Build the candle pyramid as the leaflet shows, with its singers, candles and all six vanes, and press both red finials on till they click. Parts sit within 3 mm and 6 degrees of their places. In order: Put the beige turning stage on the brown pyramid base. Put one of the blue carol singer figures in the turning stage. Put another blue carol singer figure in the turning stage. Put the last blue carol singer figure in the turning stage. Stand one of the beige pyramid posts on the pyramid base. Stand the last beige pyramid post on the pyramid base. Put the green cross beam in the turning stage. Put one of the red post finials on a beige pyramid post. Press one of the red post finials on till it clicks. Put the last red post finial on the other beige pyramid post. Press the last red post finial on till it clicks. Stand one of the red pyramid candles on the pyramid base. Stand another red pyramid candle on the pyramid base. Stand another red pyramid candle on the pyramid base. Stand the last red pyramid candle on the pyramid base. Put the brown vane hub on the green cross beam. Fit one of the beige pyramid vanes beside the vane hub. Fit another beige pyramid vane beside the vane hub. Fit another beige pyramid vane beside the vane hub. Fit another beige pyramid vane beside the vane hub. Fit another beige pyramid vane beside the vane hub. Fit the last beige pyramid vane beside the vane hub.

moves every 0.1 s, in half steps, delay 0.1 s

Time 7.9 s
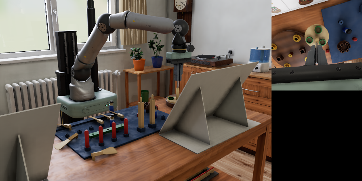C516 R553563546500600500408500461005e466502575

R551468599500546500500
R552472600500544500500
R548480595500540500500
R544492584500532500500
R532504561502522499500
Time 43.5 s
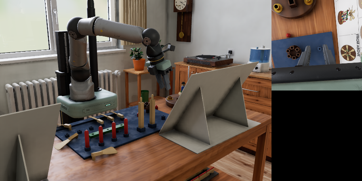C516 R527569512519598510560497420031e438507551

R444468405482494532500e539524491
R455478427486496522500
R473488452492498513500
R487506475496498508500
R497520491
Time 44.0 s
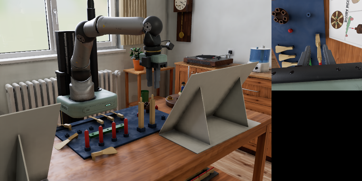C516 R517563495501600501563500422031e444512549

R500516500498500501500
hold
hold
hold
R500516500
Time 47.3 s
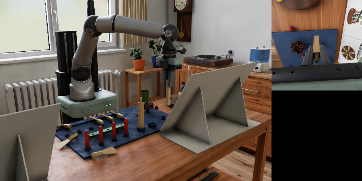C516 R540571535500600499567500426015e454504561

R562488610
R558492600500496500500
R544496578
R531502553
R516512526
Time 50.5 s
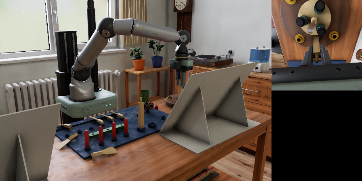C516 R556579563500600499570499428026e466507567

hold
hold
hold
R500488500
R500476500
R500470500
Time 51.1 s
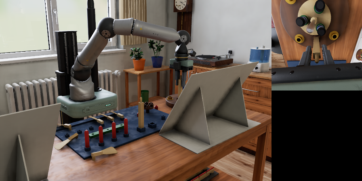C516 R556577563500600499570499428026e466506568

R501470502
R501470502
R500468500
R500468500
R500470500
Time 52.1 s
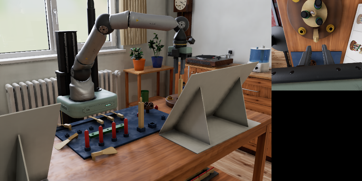C516 R550562556500600499569499428026e459501568

R426490397500504500503
R426492392
R430494391501504502500
R431498388
R432500386500504500500
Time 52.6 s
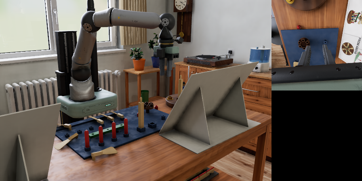C516 R530560527500600499567500426029e445501560

R434502385500504500500e471524459
R435504387500504500500e477532457
R436508389500504500500e484534461
R440510396e491536463
R452514417500502500500
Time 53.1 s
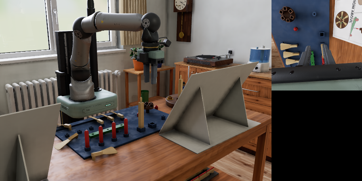C516 R511561496500600500564500424029e439509549

R466516444
R484518472
R495522491
R500516500
hold
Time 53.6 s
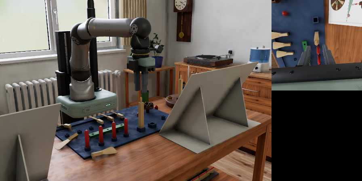C516 R505566485500600500564500423029e438513546

hold
hold
R500516500
R500536500
R499556498
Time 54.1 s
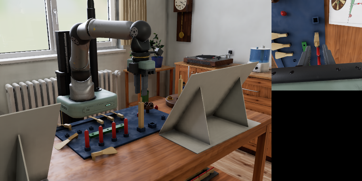C516 R505570485500600500564500423029e438513546

R500568500
R500562500
R500542500
R500522500
R500510500
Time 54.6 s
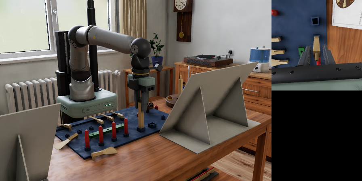C516 R505583485500600500564500423029e436516543

hold
R500500500
R500500500500502500471
hold
hold
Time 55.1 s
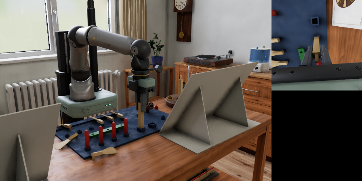C516 R505584485500600500563500423015e436516543

hold
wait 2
R500488500
R500478500
R500472500
R501470502e501498502
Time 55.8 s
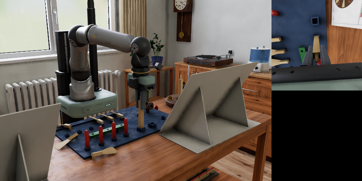C516 R505580485500600500563500423015e437515544

R506474517e498492505
R512478534
R525474565500498500500
R534470592
R541466606500498500500
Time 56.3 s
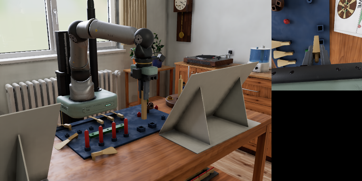C516 R510572499500600500564500423015e436507550

R545464611
R550462614503498501500
R552460611501496502500e520472538
R555462608500496500500
R557462607
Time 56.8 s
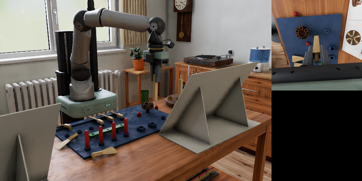C516 R524562530500600499566500425015e440497563

R559464607502498499500
R562466605502496499500
R566468604
R570472603500498500500
R573478599500498500500e563516522
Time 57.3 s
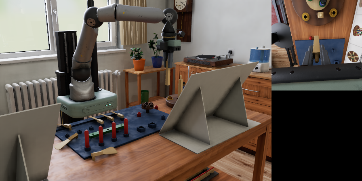C516 R542553559500600500568500426015e453495572

R581486597500496500500
R587500590
R593514584
R593536565499498498500
R589558547
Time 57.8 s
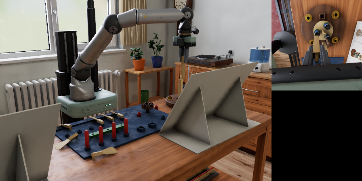C516 R567555583499600500569500428015e477507581

R574570525
R556570508502498499500
R529556498
R509542497499500498500
R501520497
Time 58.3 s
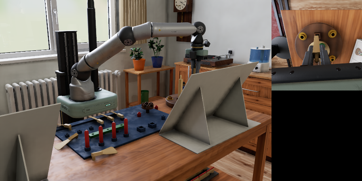C516 R579572586500600500570500428015e489518583

hold
hold
hold
R500502500
R500506500
R500508500e502506493
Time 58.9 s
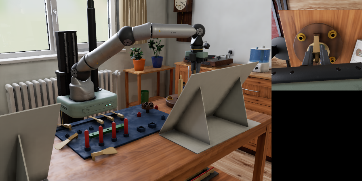C516 R580572586500600500570500428015e489518583

R500506500
R500506500
R500506500
R499508498
R500508500
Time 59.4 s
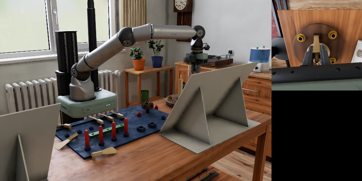C516 R579574586500600500570500428015e489519582

R500510500
R500510500
R500508500
R500508500
R500508500
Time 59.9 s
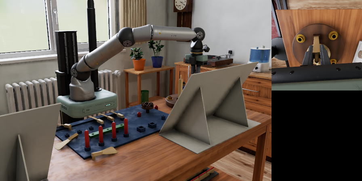C516 R579577586500600500570500428015e489519581

R500508500
R500508500
R500510500
R500508500
hold
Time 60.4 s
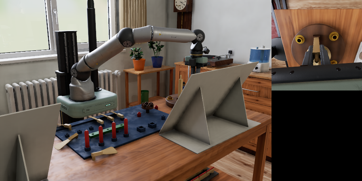C516 R579579586500600500570500428015e489520581

hold
R500502500500500500511
hold
hold
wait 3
R500484500
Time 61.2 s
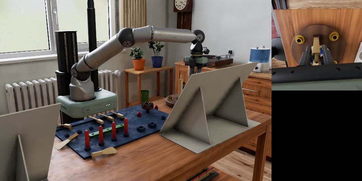C516 R579579586500600500570500428026e489520581

R500470500
R500460500
R500456500
R500454500
R499454498
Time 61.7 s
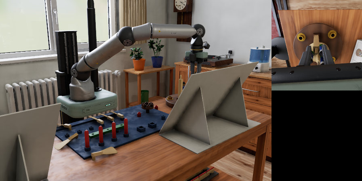C516 R579568586500600500570500428026e489518584

R490452491
R478450478
R454446455500502500500
R434448434e439458458
R421460420
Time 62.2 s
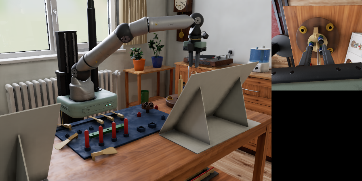C516 R572555578500600500569500428026e480510580

R416478413
R414492411501502502500
R414506411501504502503
R415518413
R415526413e420480466
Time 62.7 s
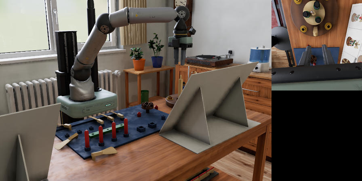C516 R548553554500600500568500427029e457500569

R415534415500502500500e427486468
R417540415500502500504e432490475
R418542418500502500500e439496477
R420546416
R420548418500502500500
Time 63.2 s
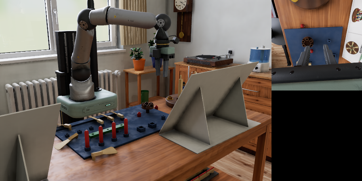C516 R525563531500600500567500426033e439498562

R419550420
R419552420498502501500
R420552418498504501503
R420552418e456524467
R418550418500502500500
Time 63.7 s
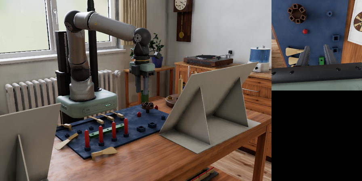C516 R502577508500600500565500424036e426501555

R418548418
R419544420500502500500
R420542422
R426538426
R445530445
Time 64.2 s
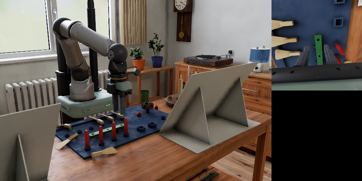C516 R479590486500600500564500423036e416509546

R464522464e483522483
R481522483e489516487
R494524496
R503514501
hold
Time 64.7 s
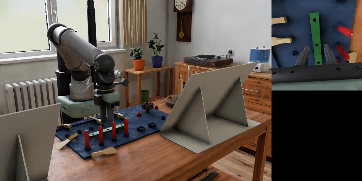C516 R472597479500600500564500423036e413513543

R500500500
hold
R500502500
R500510500
R500520500499502503500
R500526500
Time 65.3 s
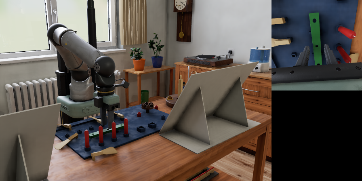C516 R472599479500600499564500423036e414514543

R503524501500500500500
R500516500
hold
R500502500
R500500500500500500464
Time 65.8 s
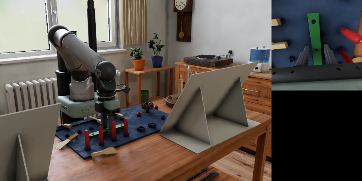C516 R473603479500600499564500423036e414515542

hold
hold
hold
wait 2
R498490501
R501480502
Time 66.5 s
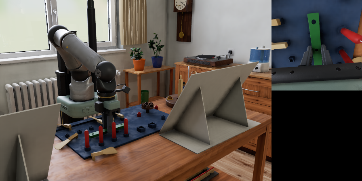C516 R473602479500600500564500423021e414515542

R512478511
R528482526
R549474549500498500500
R566464566
R576458577e528468526
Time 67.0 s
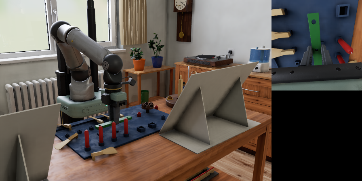C516 R483595489500600499564500423021e419508547

R579454580502498499500
R579452580
R579450580500498500500
R578448579500498500500
R576448579501498502500
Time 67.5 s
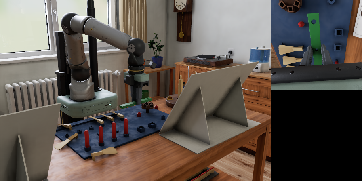C516 R505581512500600499565500424021e429500556

R578446579e542490523
R578446579500496500500
R576448577
R578448579502498499500
R578450579502498499500
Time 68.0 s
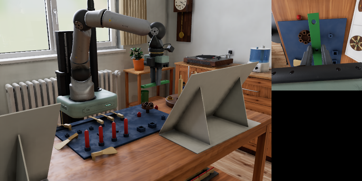C516 R527566534499600500567500426021e442498563

R578452579
R579452580500498500500
R581456580e567516521
R582460582500498500500e572522524
R582464582e577526532
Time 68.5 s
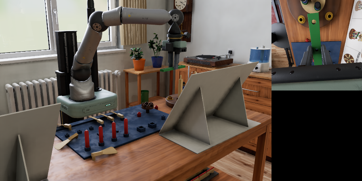C516 R552552558499600500569501427021e461501570

R580472582500498500500
R575482575500498500500
R558496558
R539510537
R519520519
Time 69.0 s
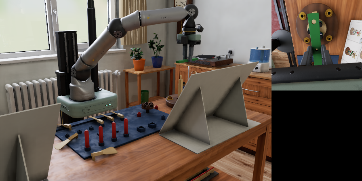C516 R568550574499600500569501428021e479509580

R507526508
R500516500
R499504498
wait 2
R500502500
R500504500502498499500
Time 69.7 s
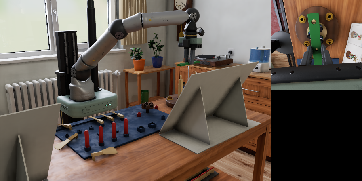C516 R568553575499600500569500428021e479509579

R502506499
R502508499
R501508502
R500506500
R500506500
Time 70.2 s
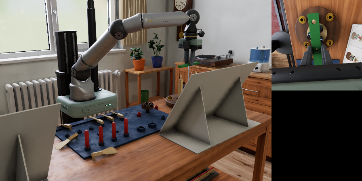C516 R568555575499600501570501429021e479510578

R500510500
R500510500
R500510500
R500510500
R499510498
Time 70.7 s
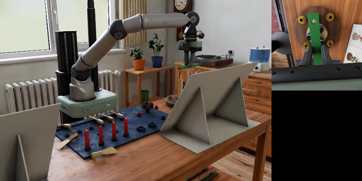C516 R568558575499600501570501429021e479510578

R497510499
R498512501
R500510500
R500510500
R500512500
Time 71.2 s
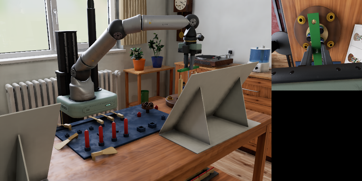C516 R568561575499600501570501429021e478510577

R500510500
R500510500
R498510501
R500512500
R500510500
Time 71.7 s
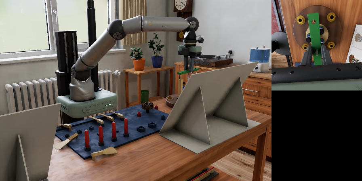C516 R568564575499600501570501429021e478510576

R500510500
R500510500
R500512500
R500512500
R500510500e501506491
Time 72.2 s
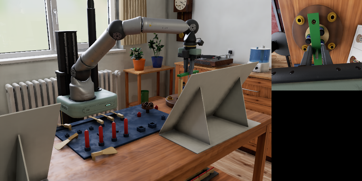C516 R568567575499600501570501429021e478510575

R500510500
R500512500
R500510500
R500508500
hold
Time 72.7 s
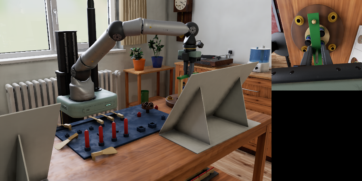C516 R568570574499600501570501429021e478511574

hold
hold
R500502500500500500511
hold
hold
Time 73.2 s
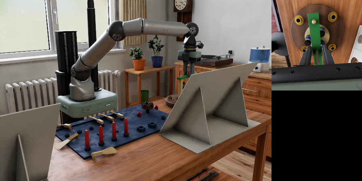C516 R568570575499600500570501429032e478511574

hold
R500490500
R497478499
R491474493
R481474481
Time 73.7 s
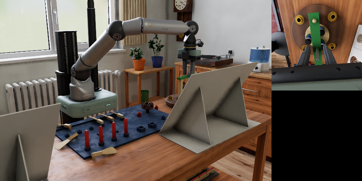C516 R567567574499600500570501429032e477510575

R456472467500502500500
R429474455500504500500
R409492451500504500500
R401516454500504500500e405456478
R406544461500506500500
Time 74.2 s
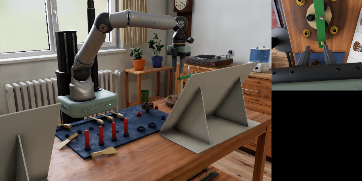C516 R547564563500600500568500427032e457499570

R414568467
R427586473500504500500
R439594477500504500500
R453594480500504500500
R468586486500504500500
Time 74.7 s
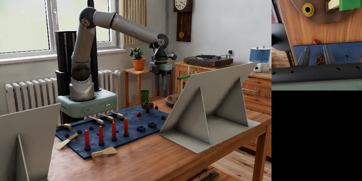C516 R528587555500600500565500424032e444496566

R480566492
R492544496
R498522501
hold
hold
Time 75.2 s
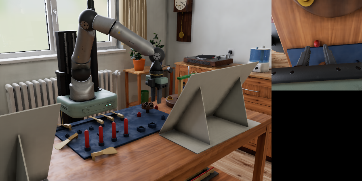C516 R525598554500600500564500423032e445498564

hold
hold
R501514497e502510489
R501530497
R500538500
R499532503
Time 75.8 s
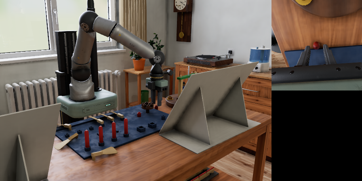C516 R525603554500600500564500423032e446501561

R500522500
hold
R500500500
R500500500500500500468
hold
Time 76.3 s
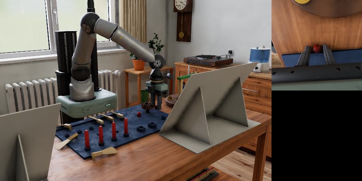C516 R525606554500600500564500423021e447502560

hold
hold
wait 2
R500482500
R503462501
R512432504500502500500
